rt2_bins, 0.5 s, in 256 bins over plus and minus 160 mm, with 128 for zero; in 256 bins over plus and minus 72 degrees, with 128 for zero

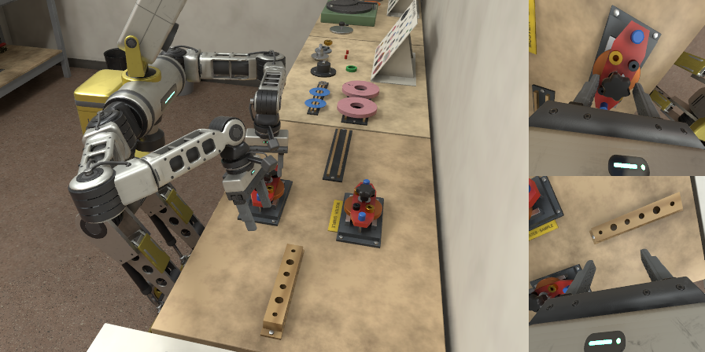R 415 -292 953, 34 -7 -94, -19 -98 0, 80. L 388 -40 901, 0 0 -100, -99 -13 0, 60. Base. Camera 582 -1145 1639, -15 82 -56, 98 18 1

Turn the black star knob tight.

0 128 128 128 128 128 128 69 128 128 128 128 128 234 116 128 128 128
